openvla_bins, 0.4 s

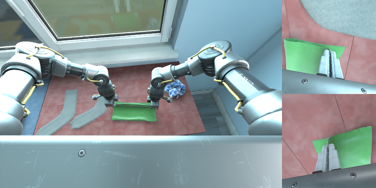R 83 79 788, 0 48 87, -4 87 -48, 3. L -187 69 793, 0 48 88, 3 -88 48, 2. Base. Head 0 61. Camera 1549, 0 -48 -88

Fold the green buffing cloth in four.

129 122 144 128 128 128 0 128 123 145 128 128 128 1 128 128 128 128 128
